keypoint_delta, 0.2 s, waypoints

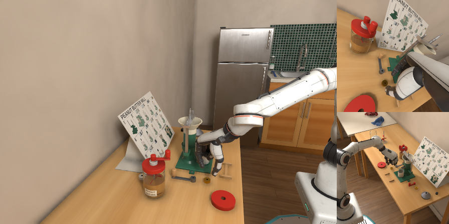R 154 497 710, 1 100 0, -62 0 79, 25, tips 21 34 177, 21 98 178, 9 62 106, -14 57 94, -30 55 85. Base. Camera 568, 0 34 94, 100 1 0

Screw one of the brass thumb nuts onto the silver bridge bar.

R499513499497500504503500497t500501500i500500500m500500501r499500500l500500500 B500500500
